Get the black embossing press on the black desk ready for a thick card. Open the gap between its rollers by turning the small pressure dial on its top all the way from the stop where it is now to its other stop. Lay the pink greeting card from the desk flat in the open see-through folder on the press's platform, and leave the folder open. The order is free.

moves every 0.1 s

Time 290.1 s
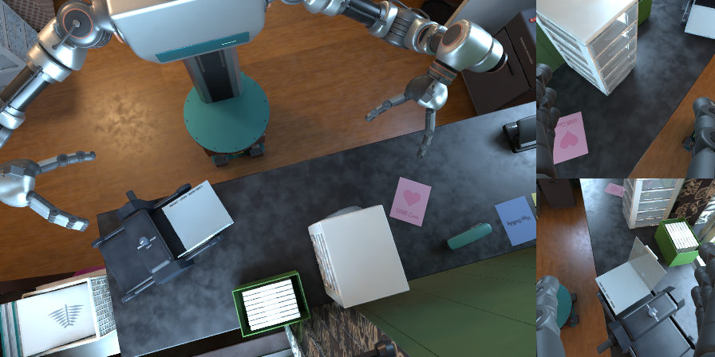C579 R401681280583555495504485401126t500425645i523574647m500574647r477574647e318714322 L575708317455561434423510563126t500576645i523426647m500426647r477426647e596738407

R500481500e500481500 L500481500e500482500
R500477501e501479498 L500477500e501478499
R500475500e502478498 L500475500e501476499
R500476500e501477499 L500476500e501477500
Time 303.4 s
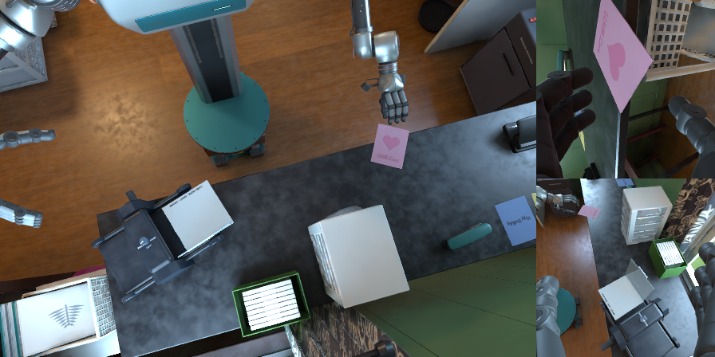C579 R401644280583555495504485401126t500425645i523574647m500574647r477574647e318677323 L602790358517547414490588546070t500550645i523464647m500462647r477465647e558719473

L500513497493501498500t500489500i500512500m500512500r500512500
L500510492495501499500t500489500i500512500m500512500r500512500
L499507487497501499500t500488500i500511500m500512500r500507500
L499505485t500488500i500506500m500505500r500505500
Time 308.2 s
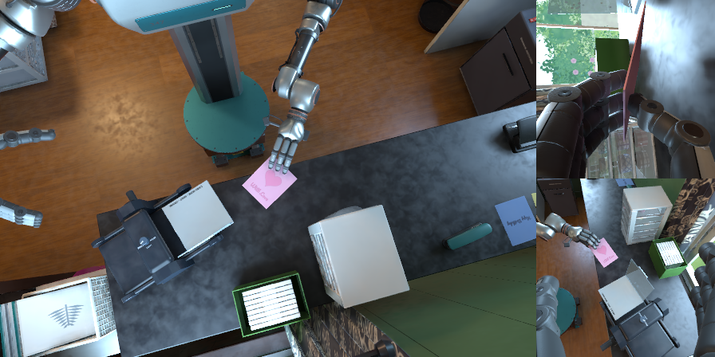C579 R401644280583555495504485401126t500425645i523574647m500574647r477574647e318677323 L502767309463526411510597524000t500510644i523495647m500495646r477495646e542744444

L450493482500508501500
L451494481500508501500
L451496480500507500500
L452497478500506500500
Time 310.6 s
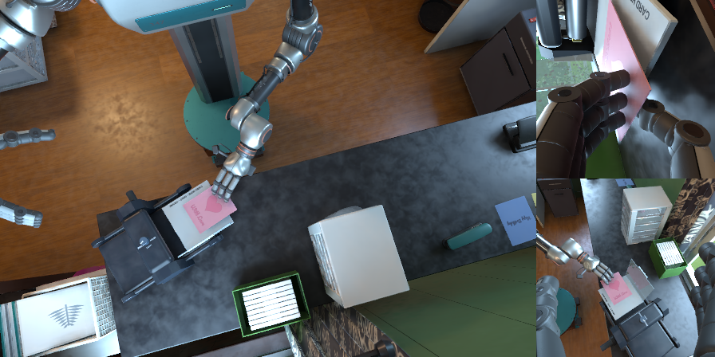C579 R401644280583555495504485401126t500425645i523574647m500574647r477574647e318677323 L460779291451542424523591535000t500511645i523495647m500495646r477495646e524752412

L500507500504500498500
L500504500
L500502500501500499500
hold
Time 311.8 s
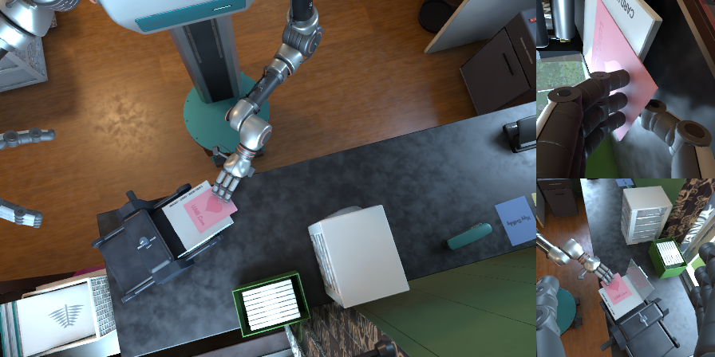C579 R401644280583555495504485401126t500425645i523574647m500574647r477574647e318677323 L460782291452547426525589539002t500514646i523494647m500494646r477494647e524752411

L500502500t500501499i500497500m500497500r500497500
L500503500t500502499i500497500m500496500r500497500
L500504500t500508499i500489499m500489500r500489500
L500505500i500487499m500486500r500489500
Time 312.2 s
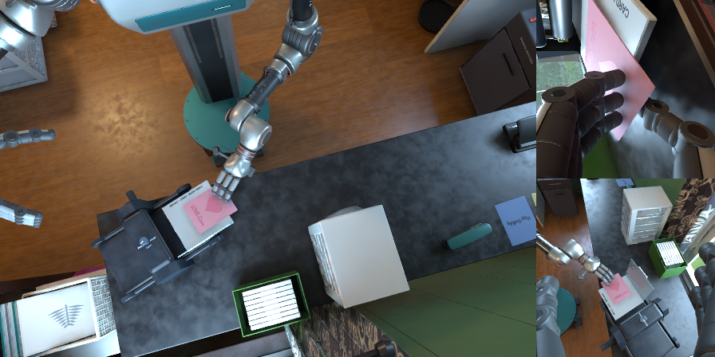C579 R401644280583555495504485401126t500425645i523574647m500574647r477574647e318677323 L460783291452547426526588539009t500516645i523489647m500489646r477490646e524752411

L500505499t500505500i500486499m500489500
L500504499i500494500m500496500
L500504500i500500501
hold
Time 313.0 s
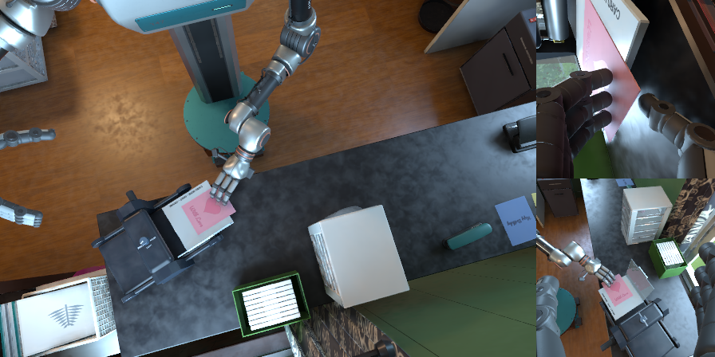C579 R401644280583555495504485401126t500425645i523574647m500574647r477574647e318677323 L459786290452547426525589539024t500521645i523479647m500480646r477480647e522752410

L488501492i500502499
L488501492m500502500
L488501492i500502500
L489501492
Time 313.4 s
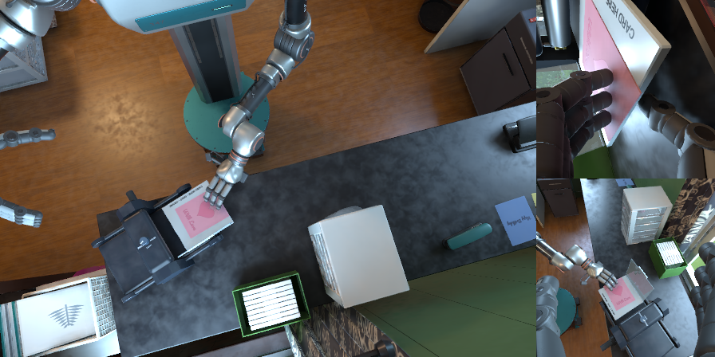C579 R401644280583555495504485401126t500425645i523574647m500574647r477574647e318677323 L454786287452546426525589539023t500521645i523480646m500480647r477480647e517752407

L491501494
L495501496i500502500
Lr500502500
hold
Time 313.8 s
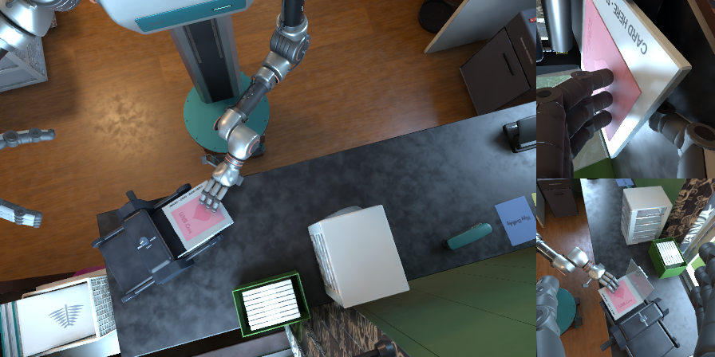C579 R401644280583555495504485401126t500425645i523574647m500574647r477574647e318677323 L451785285452546426525589539023t500521645i523480647m500480647r477480647e515752405

Lm500502500
L500501499
Rt500502500i500498500m500498500r500498500 Lt500503500i500499500m500499500r500499500
R500504499501502500500t500508500i500492500m500492500r500492500 L500500500t500505500i500497500m500496500r500496500
R501508498503505501500t500512500i500488500m500488500r500488500 L500498500t500504500i500496500m500495500r500495500
R501514497505509502500t500511500i500489500m500489500r500489500 L500497500
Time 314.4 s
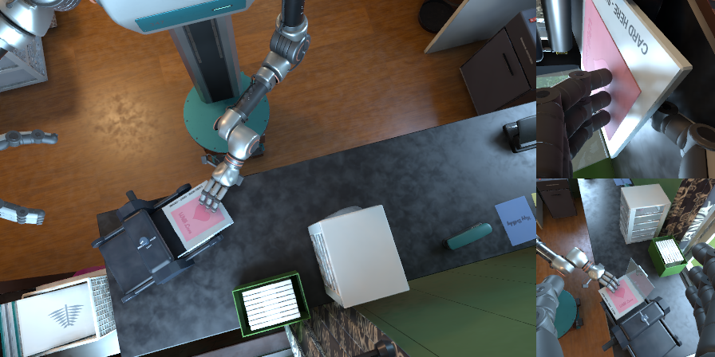C579 R401645280583555494501487401121t500430646i523568647m500568647r477568647e317677324 L451785285452547426526588539028t500524645i523479647m500478647r477478647e515752405

R501520495507514502500t500509499i500490499m500490499r500490499 L501497500r500498500
R502527494510519502500t500507499i500489499m500489499r500489499 L502498502
R503533493513523503500t500506500i500489500m500489500r500489500 L504499505
R504539491515526504500t500506500i500488500m500488500r500488500 L508500509
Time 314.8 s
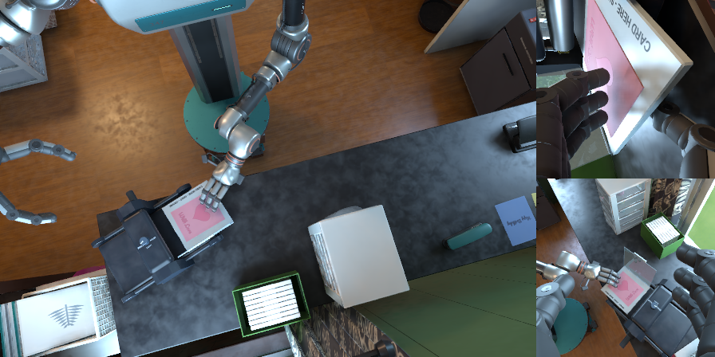C579 R402658276577561480474502404093t500441645i523552646m500552646r477552646e311677331 L452784286452547426526588539032t500525645i523477647m500476647r477476647e516752406

R505542489515528505500t500507500i500487500m500487500r500487500 L512500513
R505543489516529505500t500509500i500488500m500488500r500488500 L515500517
R505543489516529504500t500509500i500488500m500488500r500488500 L517500519
R504543489516530504500t500510499i500488500m500488500r500488500 L517499520501500500500
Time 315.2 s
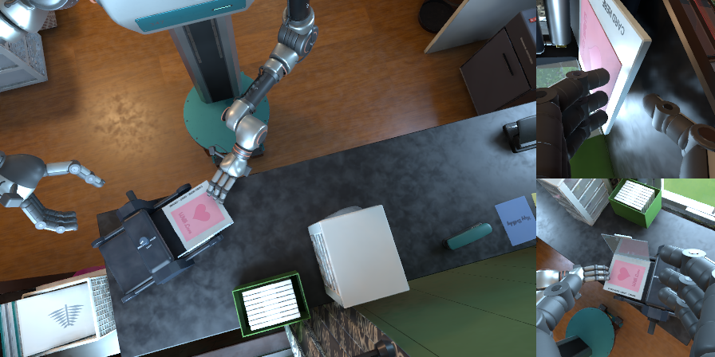C579 R404677271561572466435520426071t500449645i523538647m500538647r477538647e310676333 L458784293452547426526588539032t500525645i523476647m500476647r477476647e522753413

R504543489516530505500t500510500i500488500m500488500r500488500 L515497521501499499500
R505543488516529505500t500510500i500495500m500495500r500495500 L512493523502498499500
R505543488516529505500t500511500i500495500m500495500r500495500 L510488525504497498500
R505543488516530505500t500512500 L507483527505495497500
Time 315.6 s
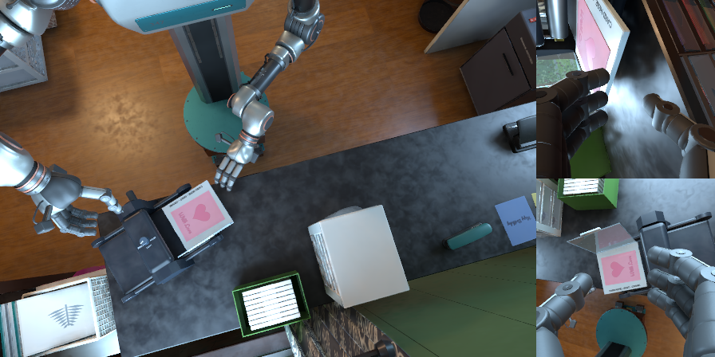C579 R405696266539584463410528467051t500460645i523528647m500528647r477528647e316680325 L464781303455551426526586543032t500525645i523476647m500476647r477476647e526752423

R505543488517530505500t500512500 L505480528506494497500
R505542488516530505500t500503500i500498500m500498500r500498500 L504479529506494497500
R505543488516530505500t500510498i500494499m500494499r500494499 L503479528506494497500
R505543487516530505500t500504500i500501500m500501500r500501500 L503480526506495497500
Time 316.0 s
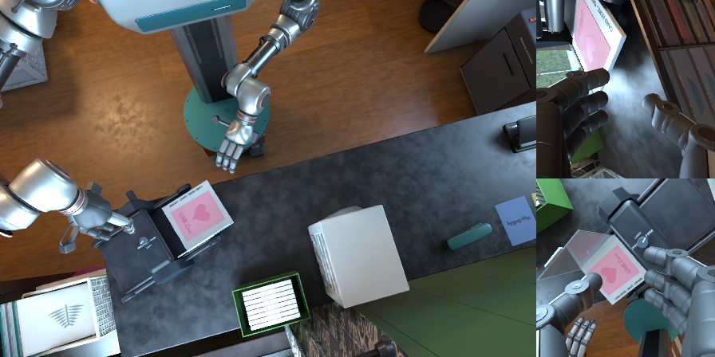C579 R407715261518594472404523517038t500469645i523525646m500525646r477525646e328687316 L466772316464559428526581553032t500525645i523476647m500476647r477476647e522751434

R504543487516529505500t500509498i500497499m500497499r500497499 L503483522505496497500
R504540488515527504500t500500501i500503500m500503500r500503500 L502489515504497498500
R504537489513524504500t500499500 L501494509502498499500
R503530491510520504500 L500496504501499499500
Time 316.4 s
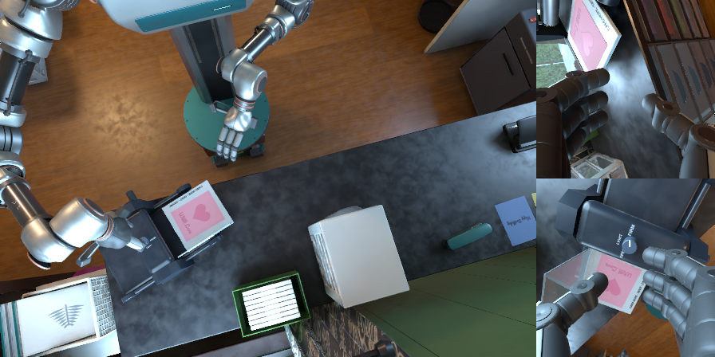C579 R408731256505599489416511554033t500474645i523524646m500524646r477524646e341694310 L467767323469564430526577559032t500525645i523476647m500476647r477476647e519750439

R502524493508516503500
R502516495506511501500
R501509497503506501500
R500504499501503501500
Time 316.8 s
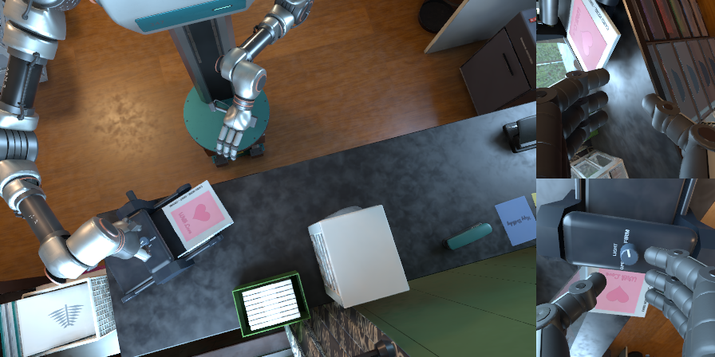C579 R409741254500600500430500572036t500472645i523526646m500526646r477526646e347696308 L467767324470565430526576559032t500525645i523476647m500476647r477476647e518750439

hold
hold
hold
R500503500
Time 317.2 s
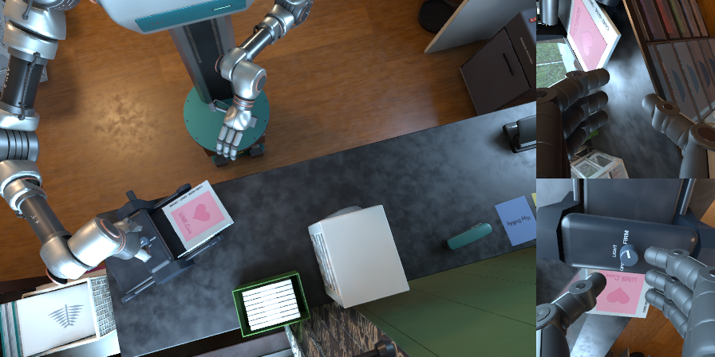C579 R409741254500600500431500572036t500472645i523526646m500526646r477526646e347696308 L467767324470564430526576559032t500525645i523476647m500476647r477476647e518750439

R499507500
R498512501
R498516501
R498516501
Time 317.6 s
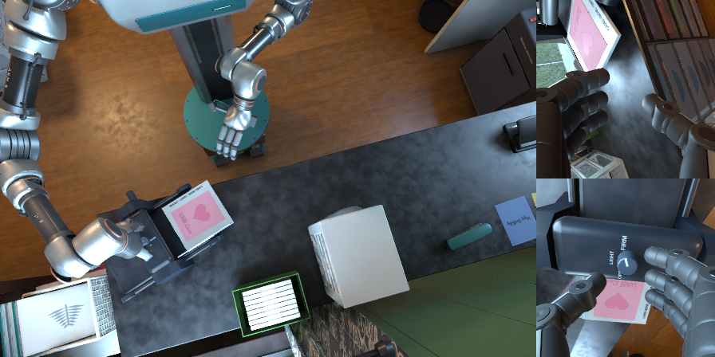C579 R408747254500600500431500572036t500472645i523526646m500526646r477526646e347698309 L467767324470564430526576559032t500525645i523476647m500476647r477476647e518750439

R499515500
R499514500
R500511501
R500507500
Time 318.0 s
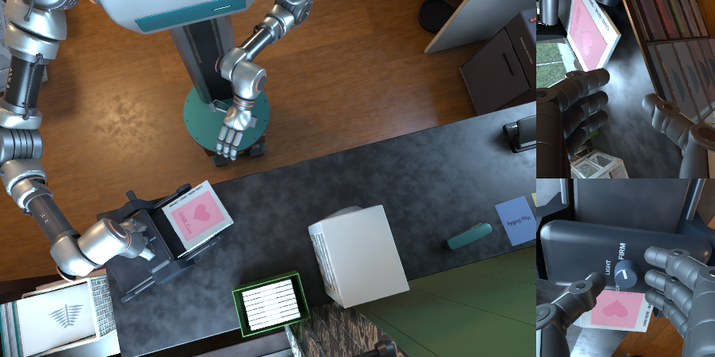C579 R408752254500600500431500572036t500472645i523526646m500526646r477526646e347700310 L467767324470565430526576559032t500525645i523476647m500476647r477476647e518750439

R500505500
R500503500
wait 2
Rt500502500i500498500m500498500r500498500
R500501500t500508500i500493500m500493500r500493500
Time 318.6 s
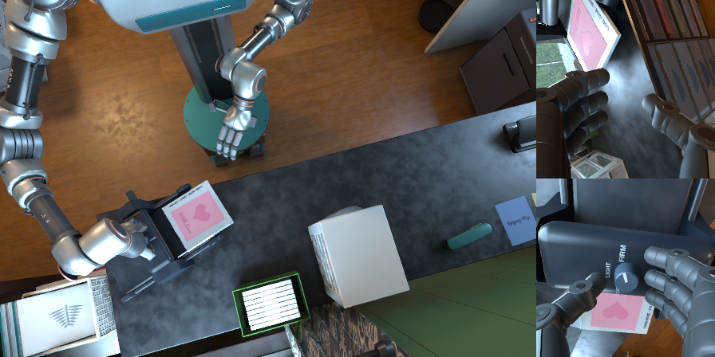C579 R408753254500600500431500572036t500472645i523526646m500526646r477526646e347701310 L467767324470564430526576559032t500525645i523476647m500476647r477476647e518750439

Rt500511500i500489500m500489500r500489500
Rt500511500i500489500m500489500r500489500
Rt500505499i500498500m500498500r500498500
Rt500509496i500497498m500496498r500497498
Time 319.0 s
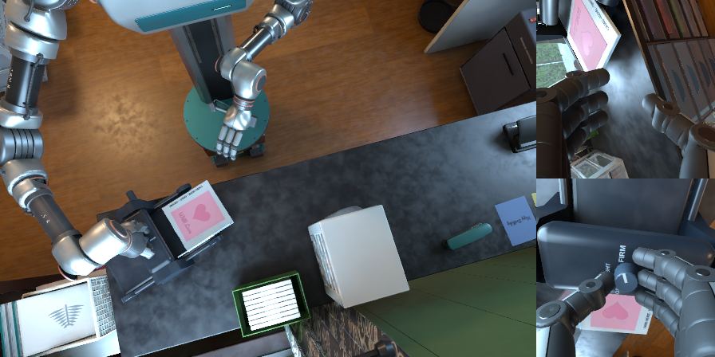C579 R408753254500600500431500572020t500482645i523516646m500519647r477516646e347701310 L467767324470564430526576559032t500525645i523476647m500476647r477476647e518750439

Rt500516492i500495497m500492496r500495497
Rt500517492i500493497m500490496r500493497
R500499501500496500500t500517492i500493498m500488496r500493498
R499499501500491500500t500516493m500487496
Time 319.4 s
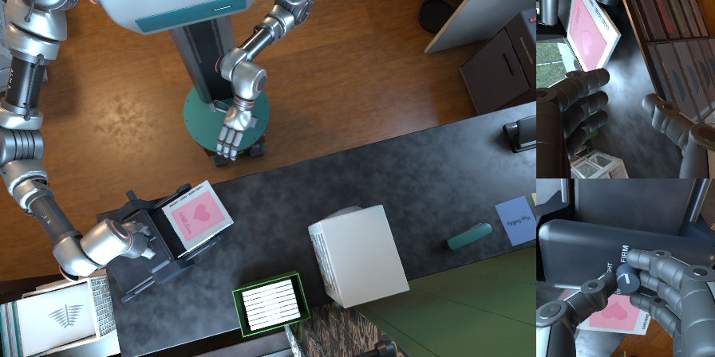C579 R408754254500600500428500569017t500485643i523509643m500519646r477509643e347701310 L467767324470565430526576559032t500525645i523476647m500476647r477476647e518750439

R499499501500483500500m500486496
R499499501500474499500m500485496
R499499501500465499500i500499500r500499500
R498499501500459500500e498497500
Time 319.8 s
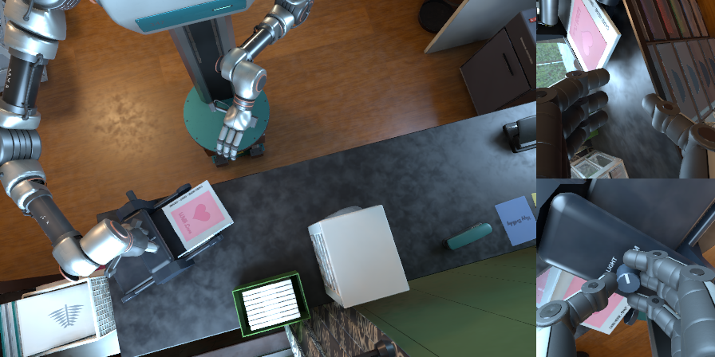C579 R408754254500600500406500533017t500485643i523507643m500519646r477507643e346699309 L467767324470564430526576559032t500525645i523476647m500476647r477476647e518750439

R498499501500455500500
R498499500500453499500t500517493i500499500m500485495r500499500
R498499500500453499500
R498499499499453500500
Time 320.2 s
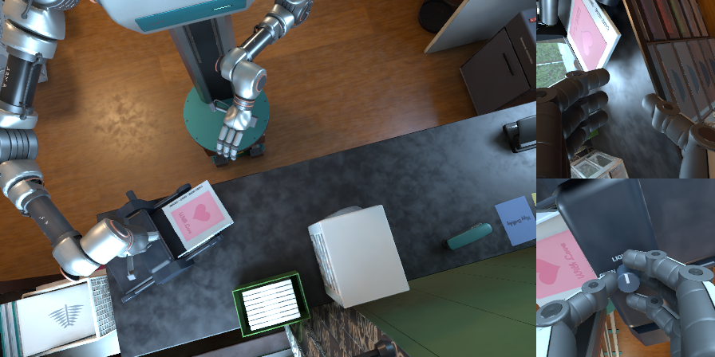C579 R408753254500600501404500473017t500485644i523507643m500519647r477507643e346697309 L467767324470564430526576559032t500525645i523476647m500476647r477476647e518750439

R498500499499452500500i500499500m500484495r500499500
R498500499500452499500
R498500498500453499500
R499500498500453500500
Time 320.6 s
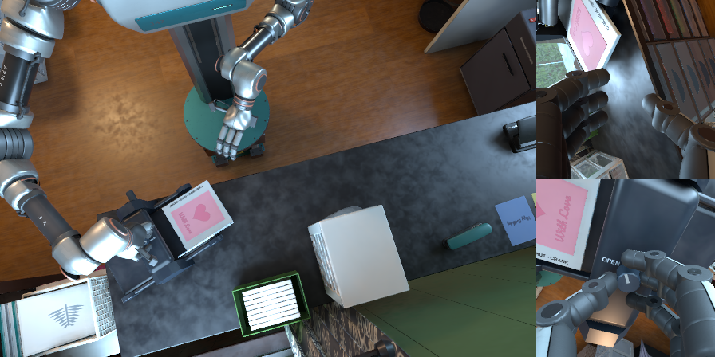C579 R408753255500600500452500412016t500485644i523506643m500519647r477506643e344694308 L467767324470564430526576559032t500525645i523476647m500476647r477476647e518750439

R499500497500454500500
R499500497500456499500t500515494i500501501r500501501
R500500497500462499500m500485495
R500500497500469500500
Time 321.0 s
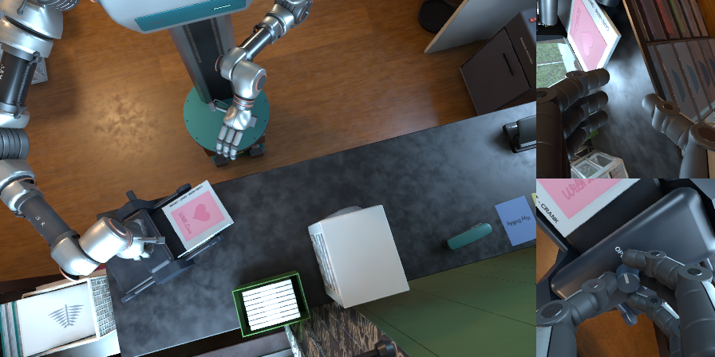C579 R408753255500600500504500400017t500484644i523506643m500519647r477506643e344692307 L467767324470564430526576559032t500525645i523476647m500476647r477476647e518750439

R500500497500478500500t500515494m500486496
R500500497500487500500t500514494i500501500r500501500
R500500497500494500500t500513494m500487496
Rt500513495i500502501m500488496r500502501
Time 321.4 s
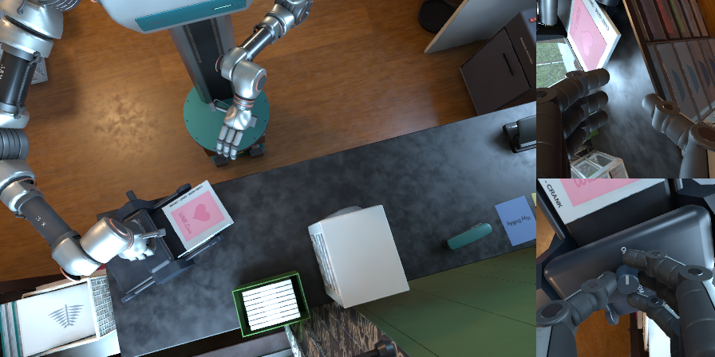C579 R408753255500600500527500404017t500484645i523507644m500518647r477507644e344691307 L467767324470564430526576559032t500525645i523476647m500476647r477476647e518750439

Rt500512495
Rt500513495
Rt500510496m500491497
R499500497t500503499m500497499
R499499497t500499500m500501500
R499499498t500499500i500501500m500502500r500501500
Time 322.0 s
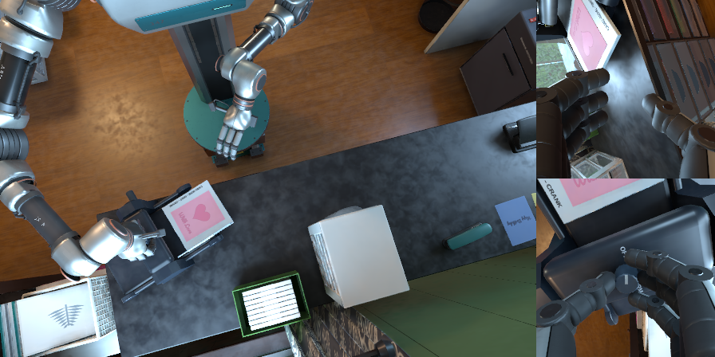C579 R408753255500600500527500404019t500482645i523508644m500518647r477508644e344691307 L467767324470564430526576559032t500525645i523476647m500476647r477476647e518750439

R499499498t500499500i500502500m500502500r500502500
R499498499t500499499i500503500m500503500r500503500
Rt500496499i500509500m500506500r500509500
R500496500t500489499i500515501m500510499r500515501
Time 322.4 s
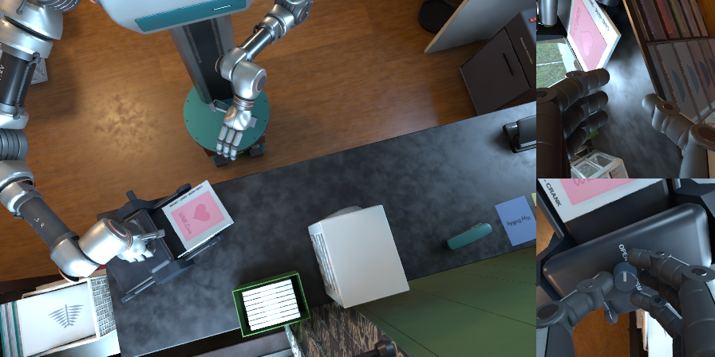C579 R408753254500600500527500404024t500479645i523511644m500521647r477511644e344691307 L467767324470564430526576559032t500525645i523476647m500476647r477476647e518750439

R500492500500499500500i500515502m500507500r500515502
R500486501t500493500m500503500
R499481503499500499500t500498500i500506501r500506501
R498476509496500499500e486495506
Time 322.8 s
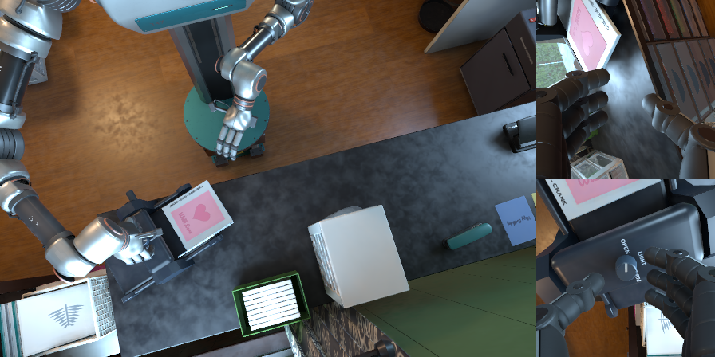C579 R408747255500600499527499404040t500470645i523526646m500528647r477526646e342688307 L467767324470564430526576559032t500525645i523476647m500476647r477476647e518750439

R495474517492500498500
R492475528488500497500
R490476536486500496500
R490479536486500496500
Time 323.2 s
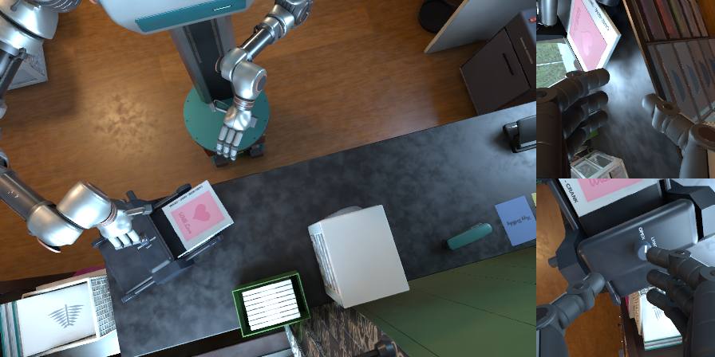C579 R405736265504598482527482405040t500470645i523527646m500528647r477527646e329685314 L467767324470564430526576559032t500525645i523476647m500476647r477476647e518750439

R492482533487500496500
R494488524491500497500
R496493514495500498500
R499497506498500499500
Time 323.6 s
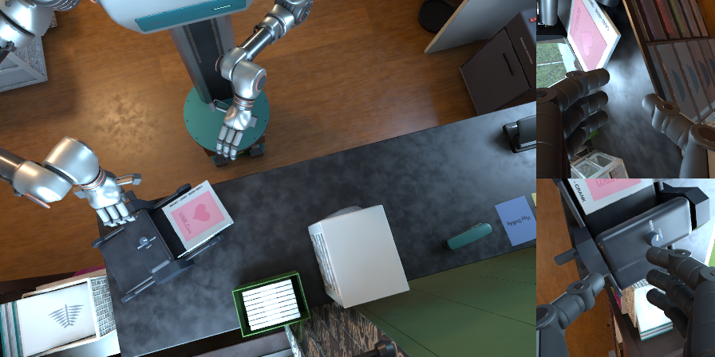C579 R402730276509594467526466409040t500470645i523528646m500528647r477527646e319681323 L467767324470564430526576559032t500525645i523476647m500476647r477476647e518750439

hold
hold
hold
hold
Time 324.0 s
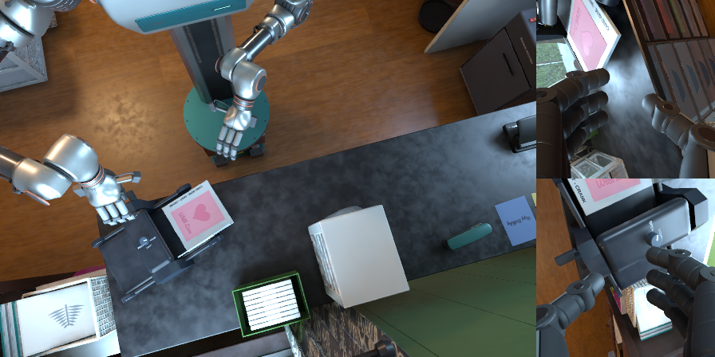C579 R402730276509594467526466410040t500470645i523528646m500528647r477527646e318681323 L467767324470565430526576559032t500525645i523476647m500476647r477476647e518750439

hold
hold
hold
hold
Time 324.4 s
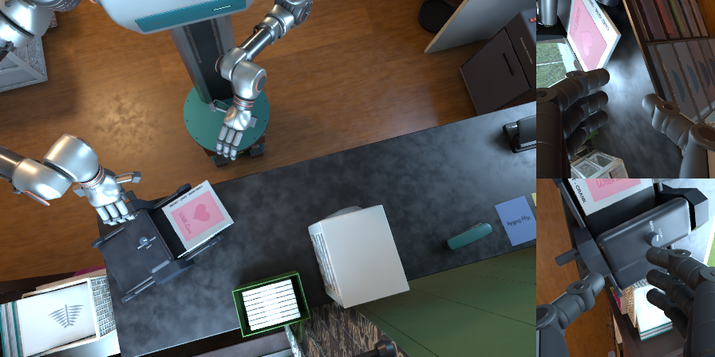C579 R402730276509594467526466410040t500470645i523528646m500528647r477527646e318681323 L467767324470565430526576559032t500525645i523476647m500476647r477476647e518750439

hold
hold
hold
hold
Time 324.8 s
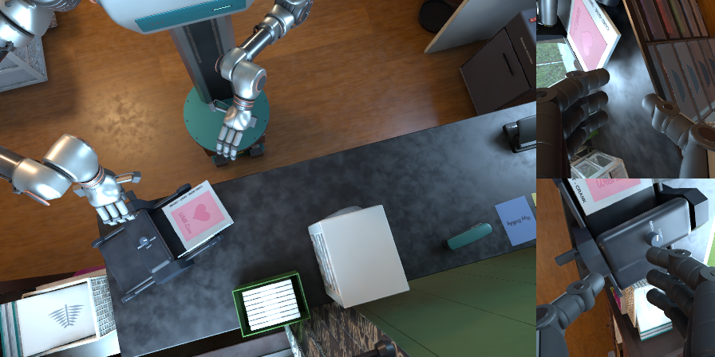C579 R402730276509594467526466410040t500470645i523527646m500528647r477527646e318681323 L467767324470564430526576559032t500525645i523476647m500476647r477476647e518750439

done
